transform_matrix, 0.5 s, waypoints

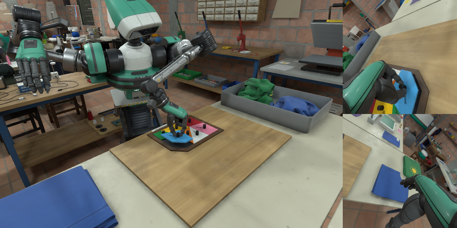R 410 -377 314, 0 0 -100, 100 0 0, 96, tips 15 -12 123, 21 106 124, 4 106 125, -13 107 122, -28 104 102. L 501 40 63, 0 1 -100, -40 -92 -1, 3, tips 15 -34 125, 16 -58 126, 7 -45 63, -10 -43 56, -22 -42 51. Camera 1166 -251 511, -83 33 -44, 38 92 -3
right matrix: 0.001 1.000 0.000 0.410 1.000 -0.001 0.000 -0.377 0.000 0.000 -1.000 0.314; gripper: 0.096; thumb: 0.015 -0.012 0.123; index: 0.021 0.106 0.124; middle: 0.004 0.106 0.125; ring: -0.013 0.107 0.122; little: -0.028 0.104 0.102
left matrix: 0.917 -0.400 0.002 0.501 -0.400 -0.917 0.006 0.040 0.000 -0.006 -1.000 0.063; gripper: 0.003; thumb: 0.015 -0.034 0.125; index: 0.016 -0.058 0.126; middle: 0.007 -0.045 0.063; ring: -0.010 -0.043 0.056; little: -0.022 -0.042 0.051

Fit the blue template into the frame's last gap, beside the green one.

right matrix: 0.000 1.000 0.000 0.410 1.000 0.000 0.000 -0.377 0.000 0.000 -1.000 0.314
left matrix: 0.921 -0.390 -0.018 0.500 -0.390 -0.921 0.021 0.041 -0.024 -0.013 -1.000 0.054; gripper: 0.000; thumb: 0.016 -0.044 0.122; index: 0.017 -0.048 0.123
